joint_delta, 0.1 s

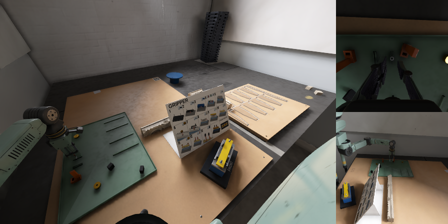R joints -64 92 85 89 89 95 63, 754 188 54, 1 0 -100, 100 3 1, 28. Torso joints 606. Base. Camera 230 -45 575, 67 -41 -62, -52 -86 0

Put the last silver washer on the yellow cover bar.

R500497502499500499504500
